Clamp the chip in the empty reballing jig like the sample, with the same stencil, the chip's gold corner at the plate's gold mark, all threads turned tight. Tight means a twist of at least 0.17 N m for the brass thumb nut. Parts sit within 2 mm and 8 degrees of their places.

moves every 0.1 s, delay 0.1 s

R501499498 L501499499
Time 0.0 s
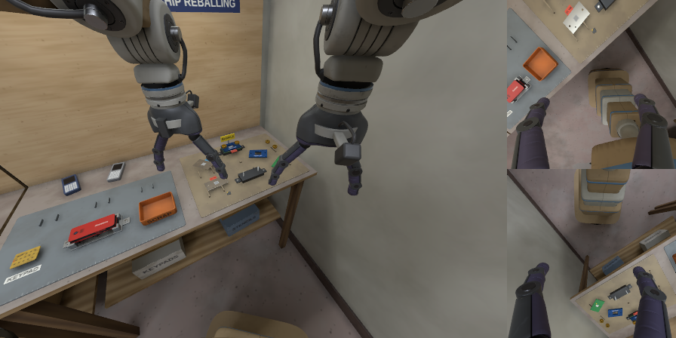C542 R530558304500600500401500517126t500426646i500574647e570484263 L467563319500600500599500483126t500575646i500426647e422485287 E510542

hold
hold
L500498498
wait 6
R500497499 L501497498
R500491499e500498507 L501491498e501497506
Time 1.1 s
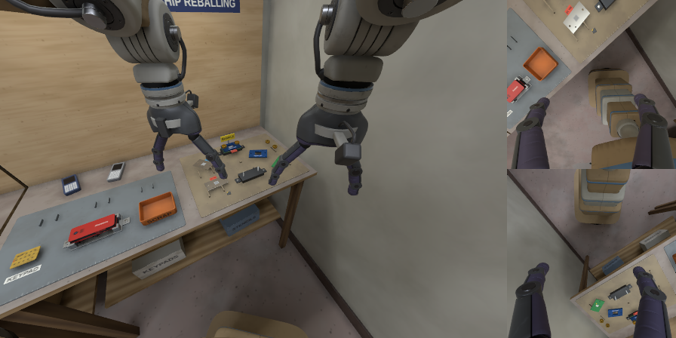C542 R530558304500600500401500517126t500426646i500574647e570484263 L467563319500600500599500483126t500575646i500426647e421485287 E510542

R501483498e501493511 L501483499e500492509
R501477498e500488510 L501477499e500487508
R501473499e497486506 L500473498e502484505
R500474498e496484504 L500474498e502483504
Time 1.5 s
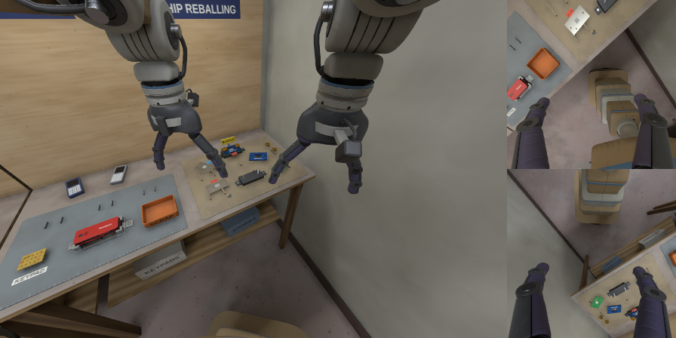C542 R530557304500600500401500517126t500426646i500574647e570486266 L468562319500600500599500483126t500575646i500426647e421487290 E510542

R500477498e497483503 L500477498e502484505
R501478499e498481501 L501477499e502484505
R501479499e499481501 L501479499e502484505
R501480498e499481501 L501479499e502484504
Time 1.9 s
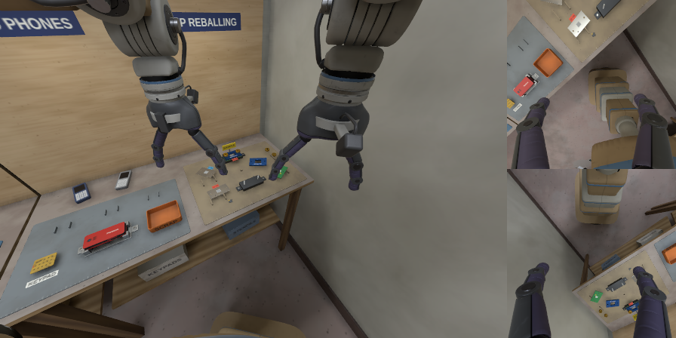C542 R530556305500600500402500517126t500426646i500574647e570488267 L468561320500600500599500483126t500575646i500426647e421489291 E510542

R501479498e499481500 L501478499e502483503
R501480498e499481501 L501480498e502482502
R500485498e501484503 L501486498e500484503
Re502490504 L500492498e500490503
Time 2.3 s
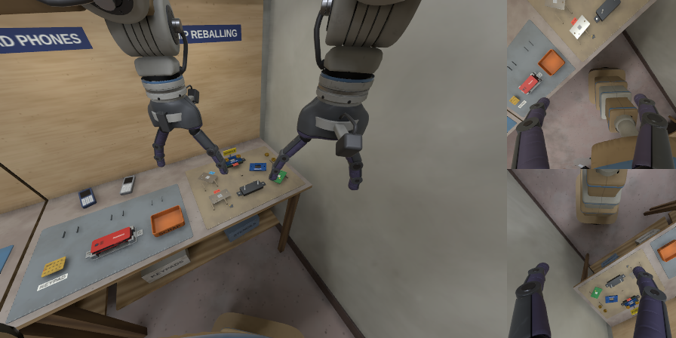C542 R530557306500600500402500517126t500426646i500574647e570488268 L468562321500600500599500483126t500575646i500426647e421490293 E510542

R501498499
hold
R501498498
hold
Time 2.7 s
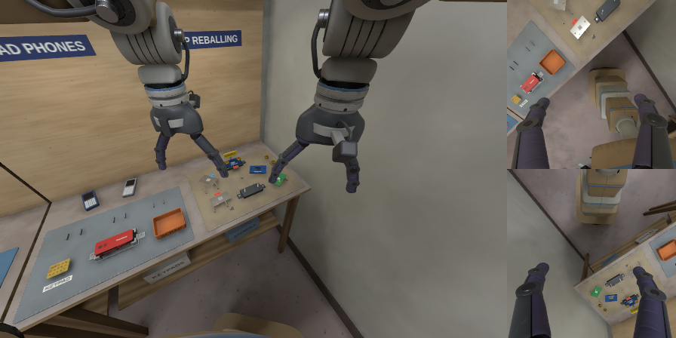C542 R530559306500600500401500517126t500426646i500574647e570489269 L468563321500600500599500483126t500575646i500426647e421491293 E510542

L501498498
B502501503
B507502511
B512503520
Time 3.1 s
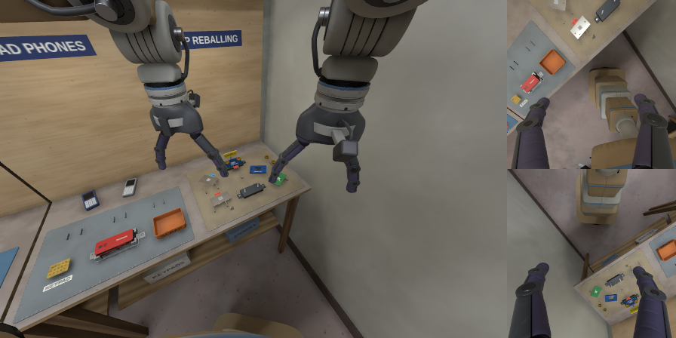C542 R530559306500600500401500517126t500426646i500574647e570489269 L468563321500600500599500483126t500575646i500426647e421491294 E510542

B518505529
B523507537
B527509544
B531511550
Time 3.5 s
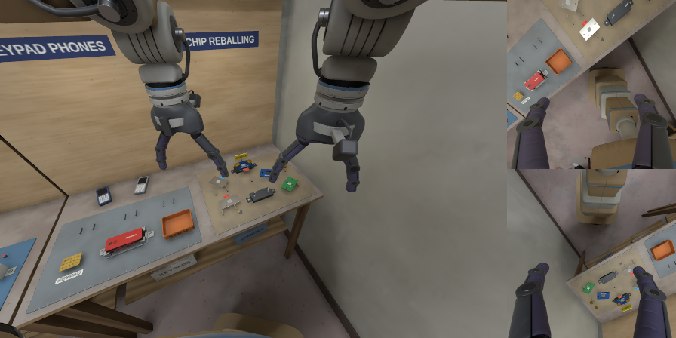C542 R530559306500600500401500517126t500426646i500574647e570489269 L468563321500600500599500483126t500575646i500426647e421491294 E510542

B535512556
B537512561
B539513565
B541514567
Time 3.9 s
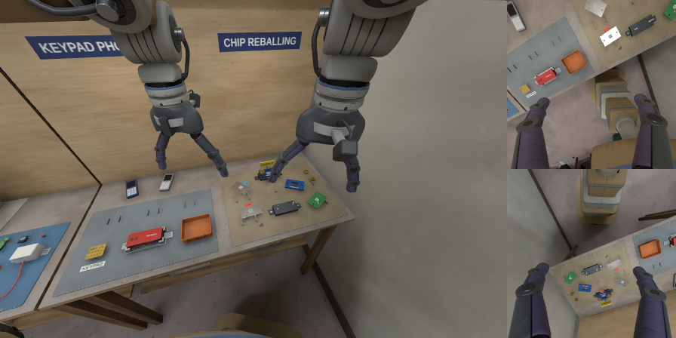C542 R530559306500600500401500517126t500426646i500574647e570489269 L468563321500600500599500483126t500575646i500426647e421491294 E510542

B543515570
B544516571
B543515570
B542515569
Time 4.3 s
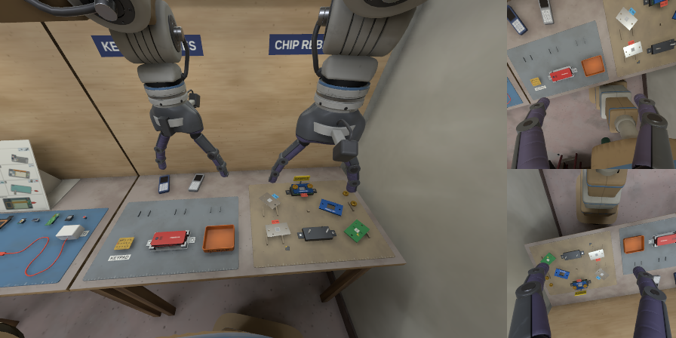C542 R530559306500600500401500517126t500426646i500574647e568489273 L468563321500600500599500483126t500575646i500426647e418491294 E510542

B539514564
B536512558
B533511554
B529510548
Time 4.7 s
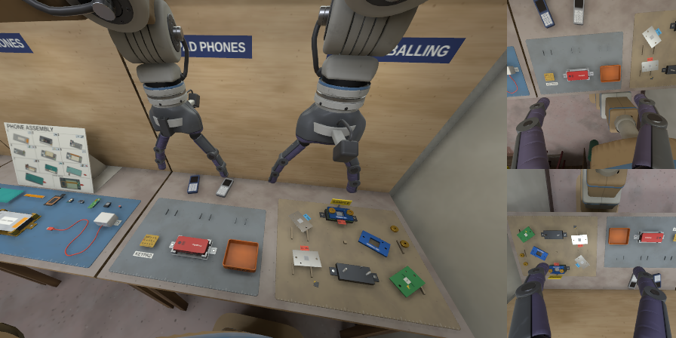C542 R530559305500600500401500517126t500426646i500574647e569489271 L468563320500600500599500483126t500575646i500426647e419491293 E510542

B525508540
B520506532
B515504524
B509503516
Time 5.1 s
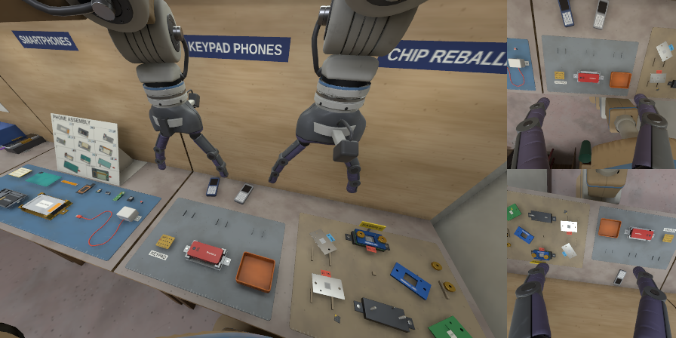C542 R530559305500600500401500517126t500426646i500574647e571489268 L468563320500600500599500483126t500575646i500426647e421491293 E510542

B504501507
hold
hold
hold
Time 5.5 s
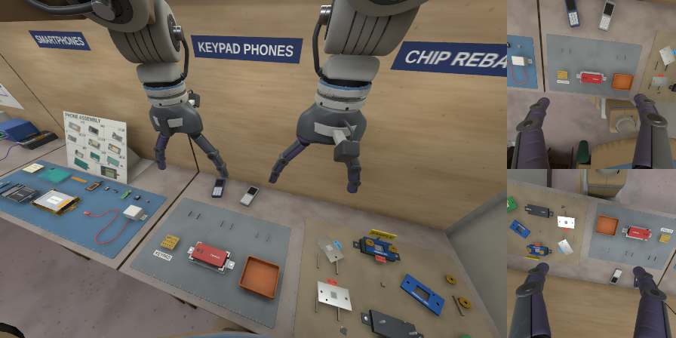C542 R530558305500600500401500517126t500426646i500574647e571489268 L468563320500600500599500483126t500575646i500426647e421491293 E510542

hold
hold
hold
hold
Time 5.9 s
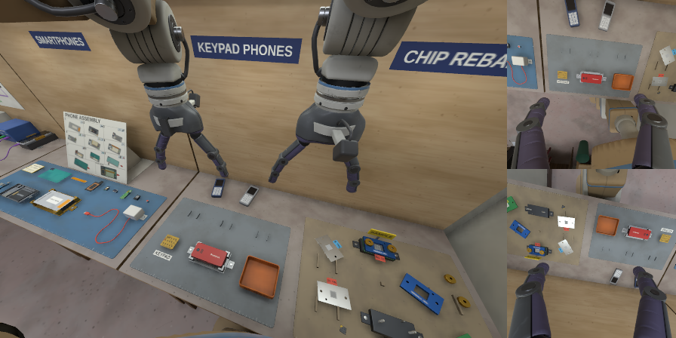C542 R530559306500600500401500517126t500426646i500574647e570489269 L468563321500600500599500483126t500575646i500426647e421491293 E510542

E494502
E473507
E441515
E407523
E382529
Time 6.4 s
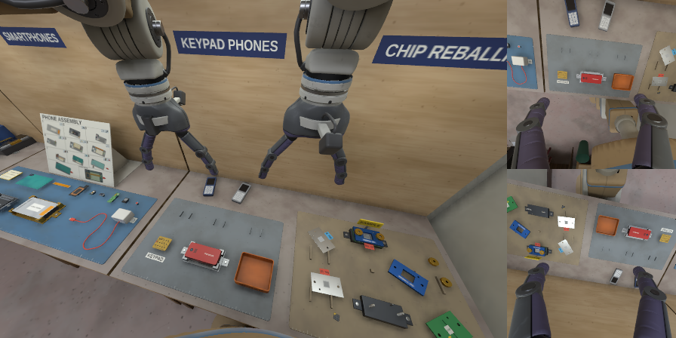C543 R522558308500600500400500507126t500426646i500574647e566489276 L459562317500600500600500493126t500575646i500426647e415491285 E504543

E369532
E372532
E389528
E422520
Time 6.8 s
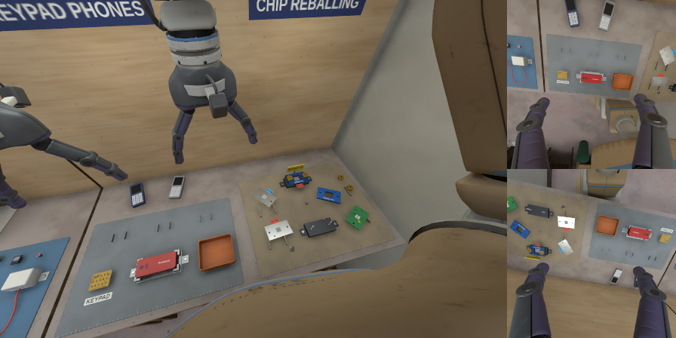C551 R479555309500600500410500456126t500426646i500574647e533486303 L420560285500600500590500544126t500575646i500426647e398488235 E474550

hold
hold
hold
hold
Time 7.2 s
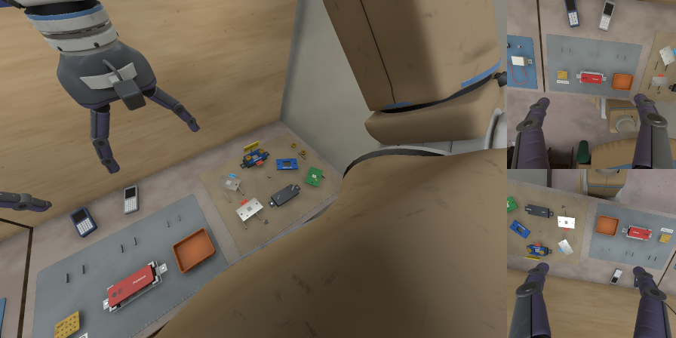C555 R459554301500600500425500434126t500426646i500574647e513485310 L408558262500600500575500566126t500575646i500426647e400487208 E458554

hold
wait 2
R506504502500501500500t500510500i500490500
R512511505500503500500t500512500i500488500e510500513
R526525513500508500500t500511500i500489500e524500525
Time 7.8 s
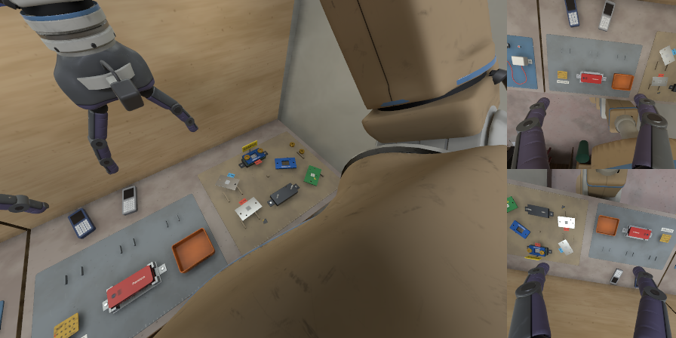C555 R459555302500600500425500434126t500428646i500571647e513485311 L408558262500600500575500567126t500575646i500426647e401487208 E458554

R541539520500513500500t500508499i500490499e532507538
R551550524500516500500t500506500i500489500e535519547
R556556526500517501500t500505500i500489500
R558558527500518500500t500506500i500488500
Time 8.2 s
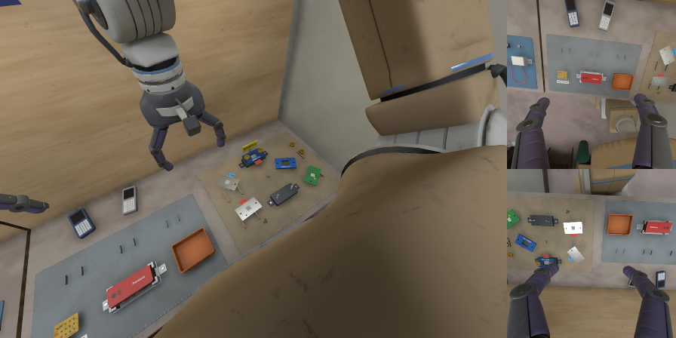C555 R477574311500600500413500451095t500443646i500554647e530492331 L408558262500600500575500567126t500575646i500426647e400487208 E458554

R558558526500518500500t500507500i500489496
R557557524500517500500t500508500i500489491e538538531
R557556524500518499500t500508500i500494494e541542526
R557557524500518499500t500508497i500495493e546549522
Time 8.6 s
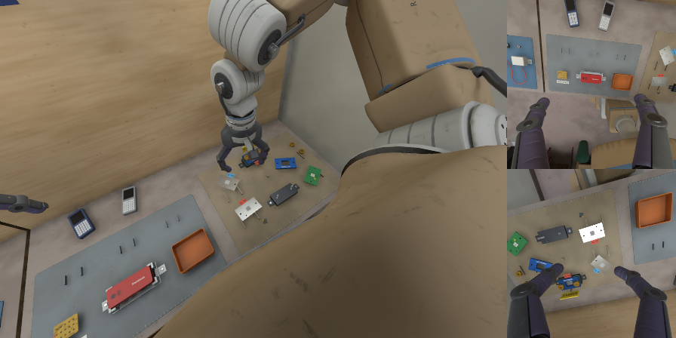C555 R502600322499600500403499476071t500451646i500539641e548510346 L408558261500600500575500567126t500575646i500426647e400487208 E458554

R556556523501517500500t500508494
R557553523501518500500t500508490
R557547522501518500500t500505493e564546494
R559534522501518500500t500503496e570538483
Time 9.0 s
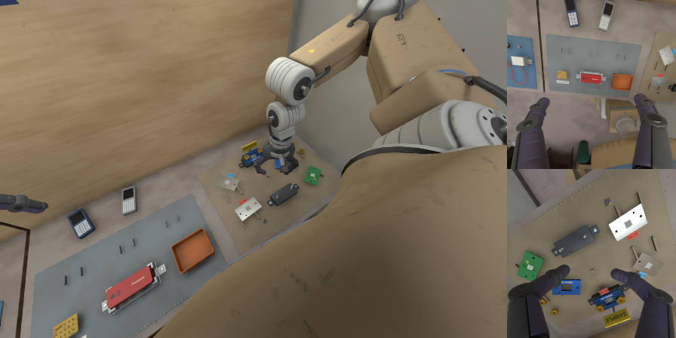C555 R523622331500600499400500500058t500461640i500536636e566525349 L408558261500600500575500567126t500575646i500426647e400487207 E458554

R559518522502518499500t500501503i500494498e567524472
R556506521502517499500t500498503i500500499e559513467
R555502520501517500500t500501499i500500499
R546506516501514500500t500500497i500503501
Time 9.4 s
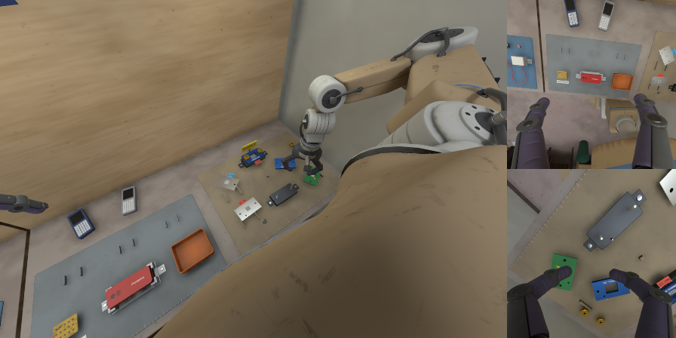C555 R552633342500600500404500530054t500462639i500533635e601539333 L408558261500600500575500567126t500575646i500426647e400487208 E458554

R535513512501511499500t500501497
R520519507500507499500t500500498
R507521503
R501516500
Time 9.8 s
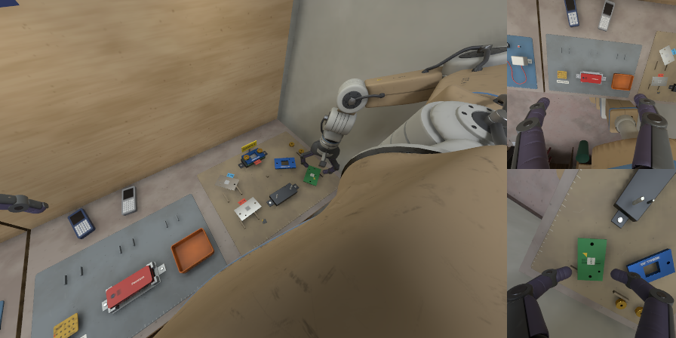C555 R564640347500600499410500543055t500464635i500536636e605540330 L408558262500600500575500567126t500575646i500426647e399487208 E458554

R500508498
hold
hold
hold
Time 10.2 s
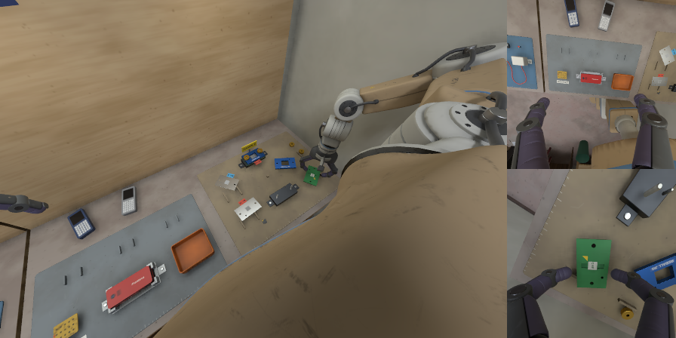C555 R565644346500600500410500543055t500464635i500536636e604540330 L408558261500600500575500567126t500575646i500426647e400487208 E458554

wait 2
R500499499
hold
R500499499
R499500499
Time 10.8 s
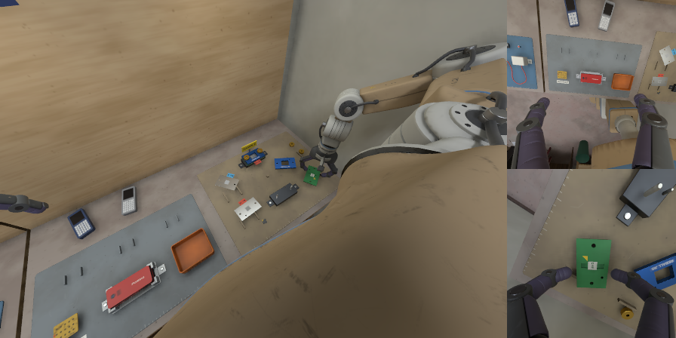C555 R565644347500600500410500543055t500464635i500536636e604540331 L408558262500600500575500567126t500575646i500426647e400487208 E458554

R498504499501501500500
R498508499
R499509499
R500508499
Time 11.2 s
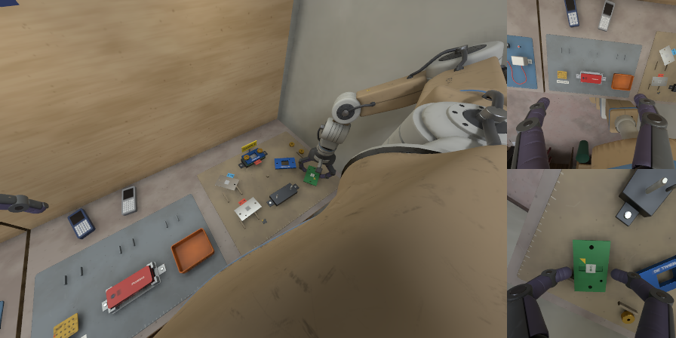C555 R564647347500600500410500544055t500464635i500536636e603541332 L408558262500600500575500567126t500575646i500426647e400487208 E458554

R500505499
R500502499t500503498i500495495
Rt500505495
R500500498i500496496
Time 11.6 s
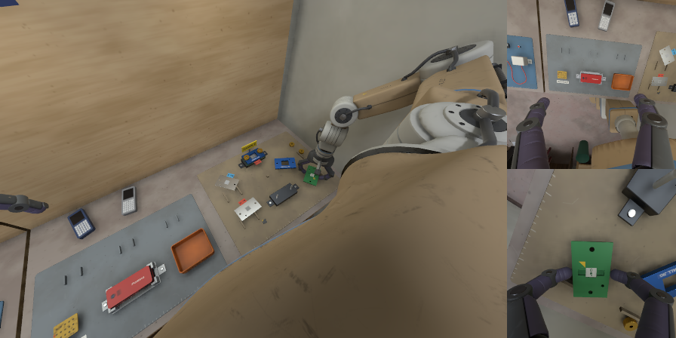C555 R564650347500600500410500544050t500466633i500533632e601541333 L408558261500600500575500567126t500575646i500426647e400487208 E458554

Rt500500501i500499501
Rt500501503i500496501
R500499499t500502502i500495500
Rt500505498i500493497
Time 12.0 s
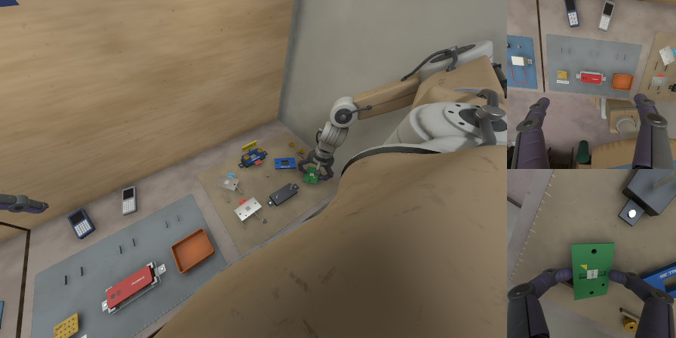C555 R564650347500600501410500544047t500467634i500531632e601541333 L408558262500600500575500567126t500575646i500426647e400487208 E458554

Rt500504497i500494496
Rt500506495i500492496
Rt500506497
Rt500503498i500498500
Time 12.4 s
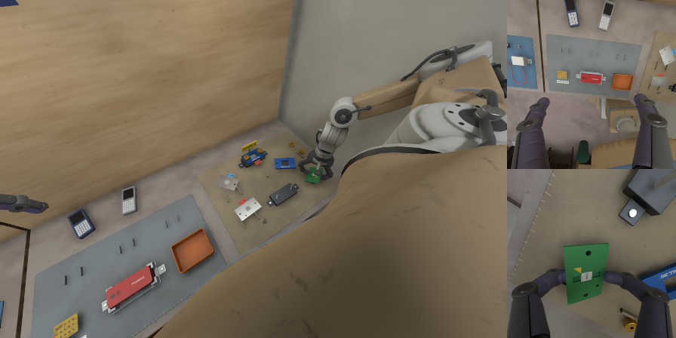C555 R564650347500600500410500544031t500474629i500522628e601541333 L408558261500600500575500567126t500575646i500426647e400487208 E458554

Rt500499500i500502501
Ri500504502
R500498498t500498501i500504502
R500497498t500497501i500506502
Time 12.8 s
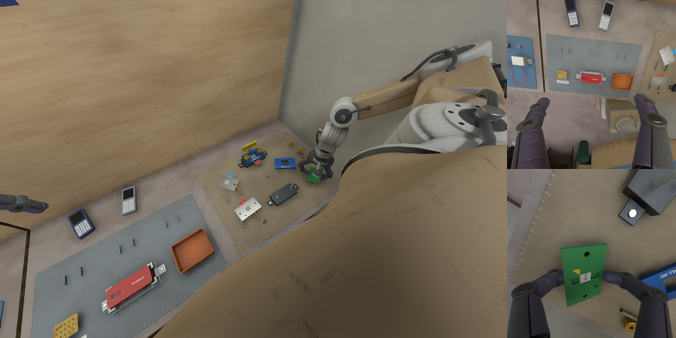C555 R564650347500600500410500544034t500474629i500524629e601541333 L408558261500600500575500567126t500575646i500426647e400487208 E458554

R500497498
hold
Ri500501500
hold
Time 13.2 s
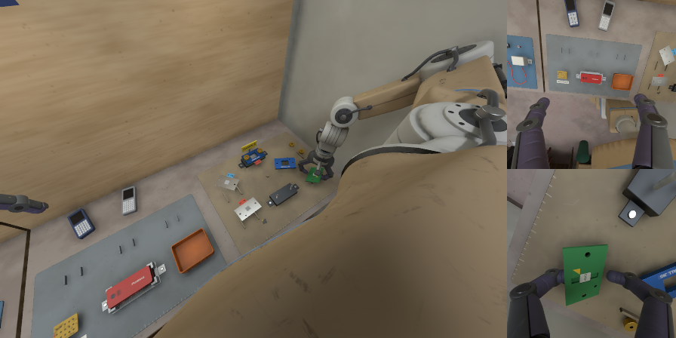C555 R564650347500600501410500544041t500471630i500529631e601541333 L408558261500600500575500567126t500575646i500426647e400487208 E458554

Rt500498500i500502500
R501498498
Rt500497501i500504501
R502498498
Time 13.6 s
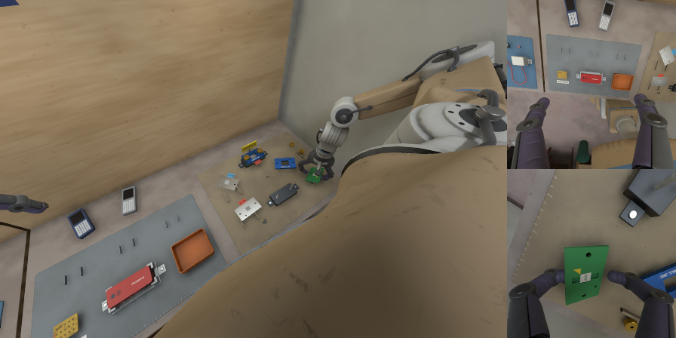C555 R564650346500600500410500544044t500469630i500530631e601541333 L408558261500600500575500567126t500575646i500426647e400487208 E458554

R502498498t500497503i500504504
R502498498t500497502i500503503
R502497497t500495505i500505505
R502496497t500497504i500503504
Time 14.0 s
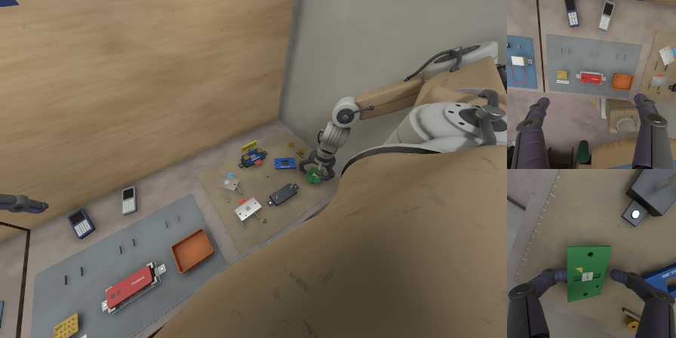C555 R565649346500600500410500544053t500466633i500535634e602541332 L408558261500600500575500567126t500575646i500426647e400487208 E458554

R502496498t500496505i500505506
R502497498t500496505
R502498498
Ri500500501
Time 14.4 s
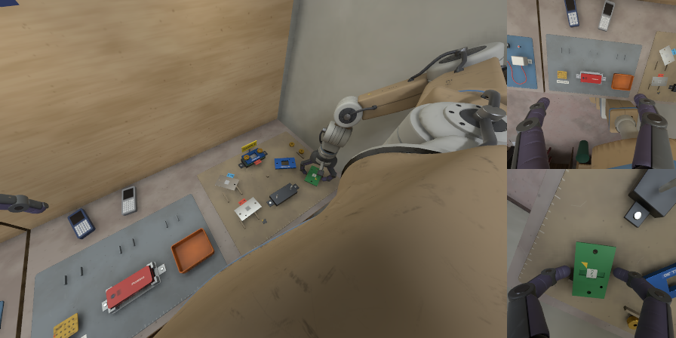C555 R566649346500600500410500544064t500460640i500540641e603541331 L408558262500600500575500567126t500575646i500426647e400487208 E458554

hold
hold
hold
hold
R499499499500504500500t500502498i500499499
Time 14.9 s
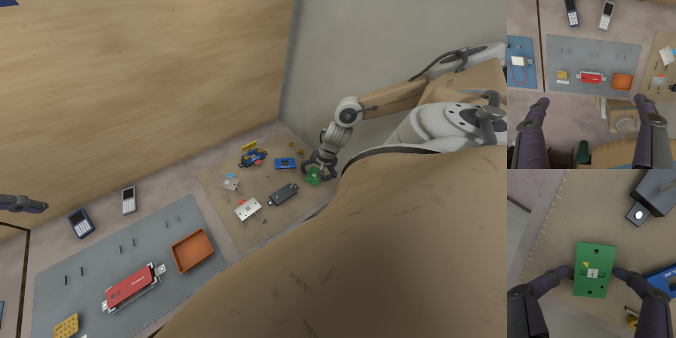C555 R566649346500600500410500544065t500459641i500540641e604541331 L408558262500600500575500567126t500575646i500426647e400487208 E458554

R499499500500507500500t500504500i500494500
R499500500500507500500t500501499i500496495
R499501500500505500500t500503496i500499498
R500500499t500502500i500498500
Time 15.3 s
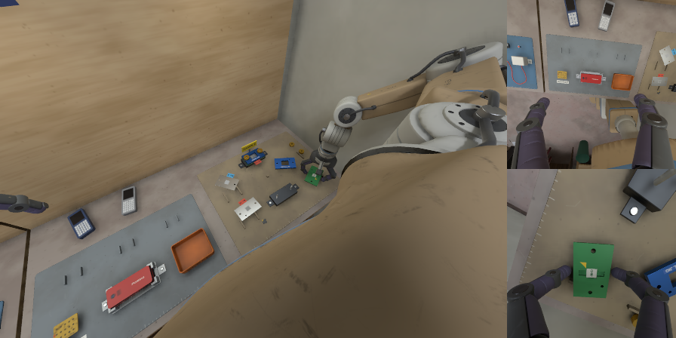C555 R566649346500600500414500550058t500462640i500536640e603541332 L408558262500600500575500567126t500575646i500426647e400487208 E458554

Rt500500499i500497494
Rt500505495
R500500499t500507491i500498493
Rt500502495i500497496
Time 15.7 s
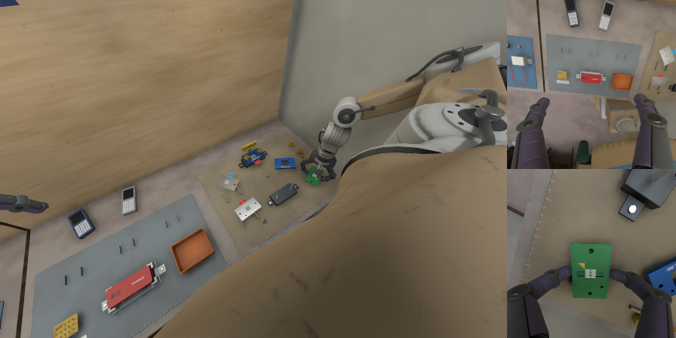C555 R566649346500600500415500552052t500464637i500533634e603541332 L408558262500600500575500567126t500575646i500426647e400487208 E458554

Rt500497504i500497501
Rt500498506i500494501
Rt500503501i500494498
Rt500505497i500494496
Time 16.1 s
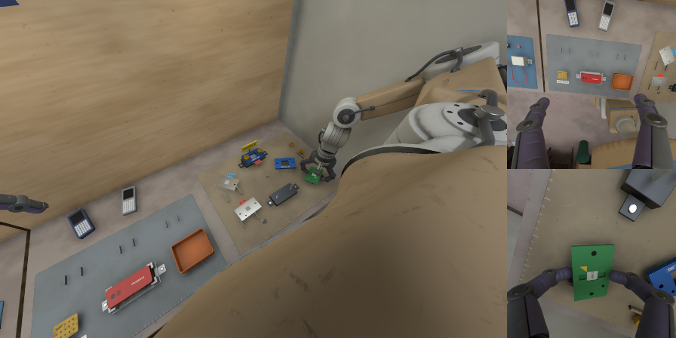C555 R566650346500600500415500552050t500464636i500531632e602541332 L408558262500600500575500567126t500575646i500426647e400487208 E458554

Rt500506494i500492496
Rt500506494i500493498
Rt500504495
Rt500504497i500499500
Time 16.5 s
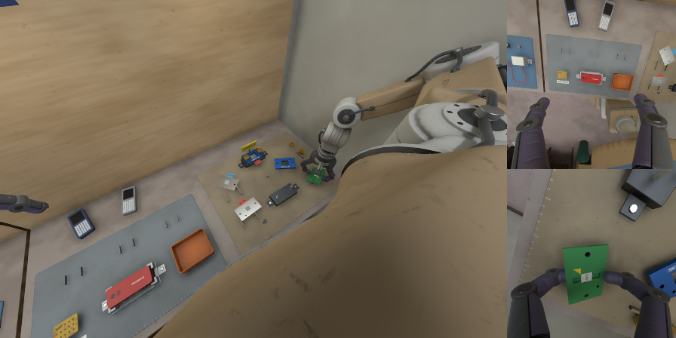C555 R566650346500600500415500552034t500472631i500523628e602541332 L408558262500600500575500567126t500575646i500426647e400487208 E458554

Rt500501500i500502501
Ri500504502
Rt500498501
Ri500504501
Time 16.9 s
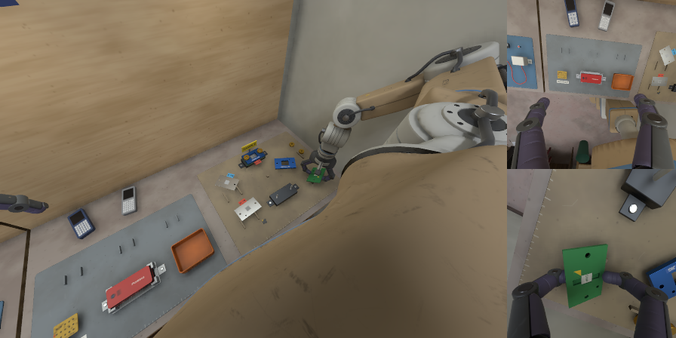C555 R566650346500600500415500552032t500474629i500523629e602541332 L408558262500600500575500567126t500575646i500426647e400487208 E458554

hold
Rt500499500
R500499498t500498500i500503500
Rt500497501i500504501
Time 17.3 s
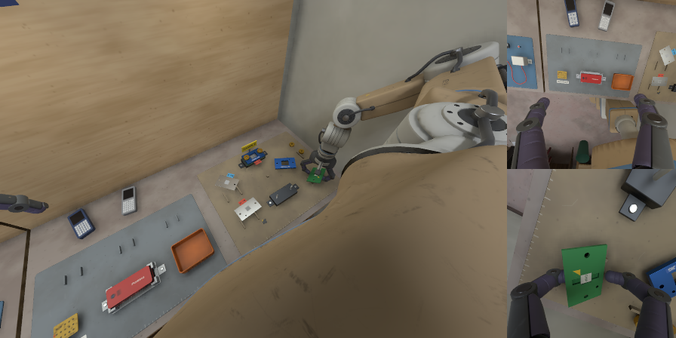C555 R566650346500600500415500552038t500472630i500527630e602541332 L408558261500600500575500567126t500575646i500426647e400487208 E458554

hold
hold
Rt500497500i500503501
R501498498
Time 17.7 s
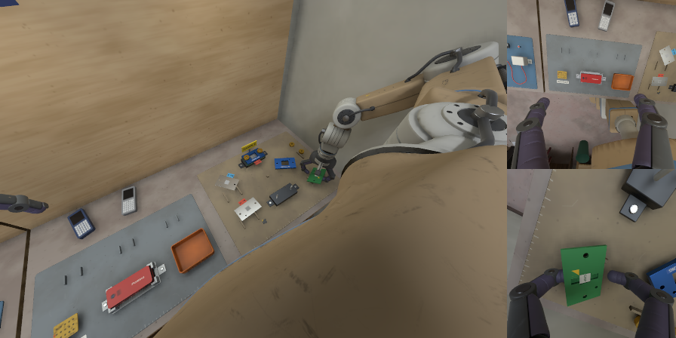C555 R566650346500600500415500552043t500470631i500530631e602541332 L408558261500600500575500567126t500575646i500426647e400487208 E458554

R502497498t500497502i500505504
R502497498t500498502
R501497498t500497504i500505506
R502496497t500496505
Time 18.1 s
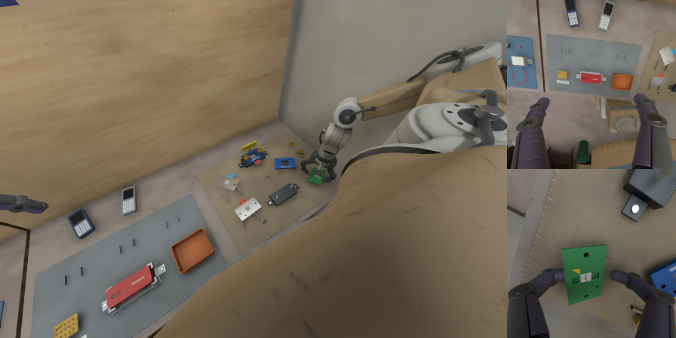C555 R567650346500600500415500552053t500466632i500535635e603541331 L408558261500600500575500567126t500575646i500426647e400487208 E458554

Ri500503504
R502497498t500496506i500503504
R502497498t500497504i500502503
hold
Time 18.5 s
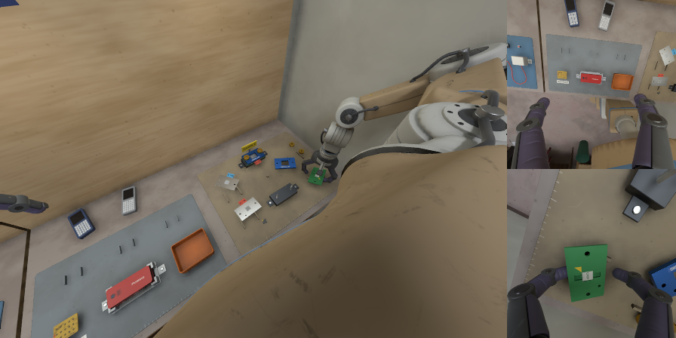C555 R567649345500600500415500552062t500461639i500540640e604541330 L408558262500600500575500567126t500575646i500426647e400487208 E458554

hold
hold
hold
hold
R501499499500498500500
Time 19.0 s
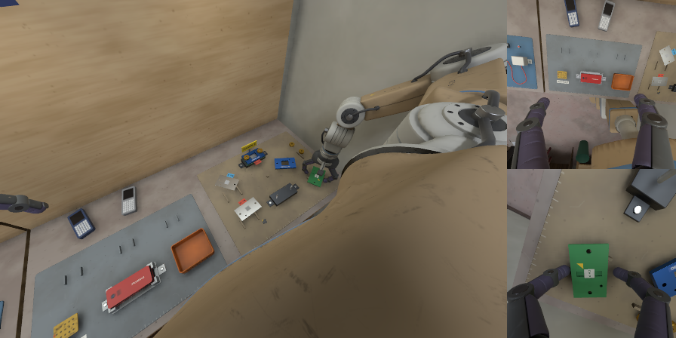C555 R568649345500600500415500552064t500460641i500540641e604541330 L408558262500600500575500567126t500575646i500426647e400487208 E458554

R503500499500496500500t500502498i500497497
R503500499500496500500t500504498i500496499
R501500498t500506498i500492499
Rt500502496i500499498
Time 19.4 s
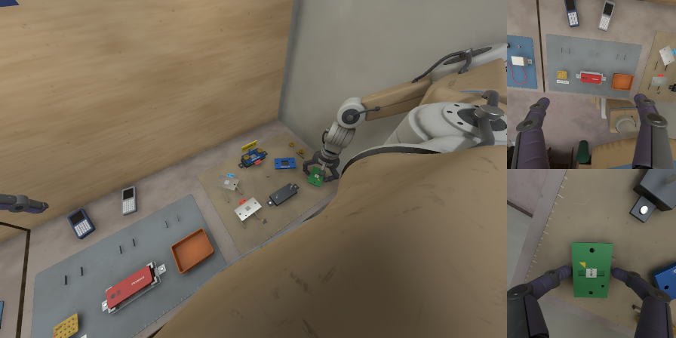C555 R568649345500600500412500548056t500464639i500536640e605541330 L408558262500600500575500567126t500575646i500426647e400487208 E458554

Rt500500501i500497499
Rt500502501i500494498
Rt500505500i500491497
R500499499
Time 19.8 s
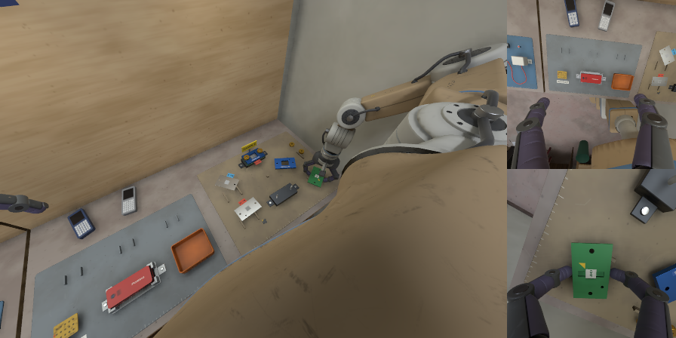C555 R568649345500600500412500548052t500464639i500533638e605541330 L408558262500600500575500567126t500575646i500426647e400487208 E458554

R500500499t500505497
Ri500494498
Rt500505498
R500499499i500493497
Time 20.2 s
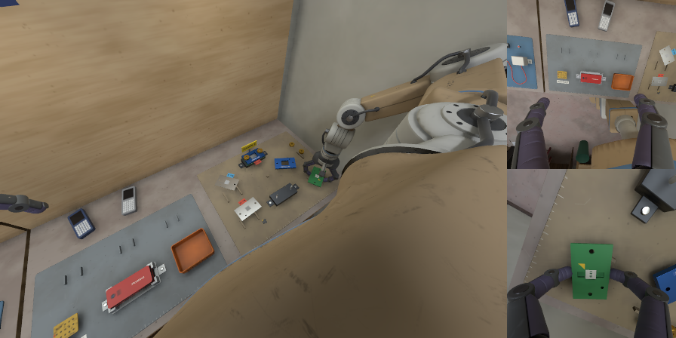C555 R568650345500600500412500548050t500466637i500532637e604541330 L408558262500600500575500567126t500575646i500426647e400487208 E458554

Rt500505498
hold
hold
hold
